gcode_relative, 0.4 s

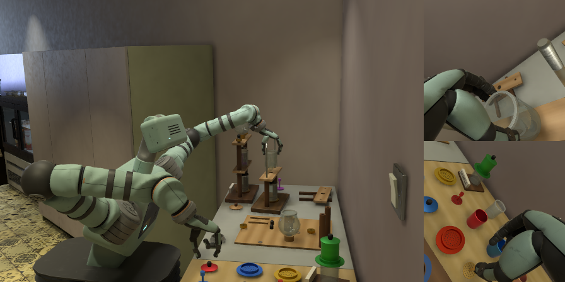R 419 -342 199, -1 2 -100, 97 26 0, 19, tips 13 18 104, 13 61 105, 5 37 62. L 517 599 248, -1 0 -100, -97 -25 1, 49, tips 14 -7 105, 18 -69 105, 3 -68 105. Base. Camera 650 -1363 697, -20 96 -20, 98 20 -3

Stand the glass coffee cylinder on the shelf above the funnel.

T2 G91 G1 X-0.7 Y-0.6 Z-18.7 A0.0 B0.0 C0.0 S34.5
